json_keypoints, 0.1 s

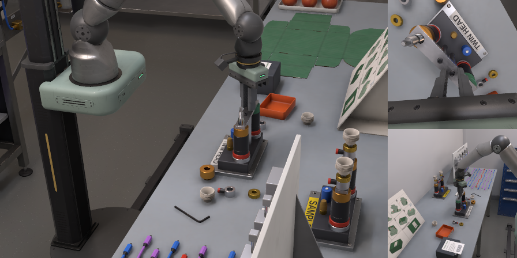R 564 -127 168, 0 0 -100, -81 59 0, 18. Base. Camera 940 -1644 999, -29 82 -50, 95 31 -4
{"arm": {"points": [564.2, -126.6, 287.9, 579.6, -137.6, 167.9, 549.2, -115.5, 167.9]}, "base": [0.0, 0.0, 0.000]}

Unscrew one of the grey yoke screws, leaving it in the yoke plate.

{"arm": {"points": [564.2, -126.5, 287.9, 574.8, -142.2, 167.9, 554.0, -110.9, 167.9]}, "base": [0.0, 0.2, 0.000]}
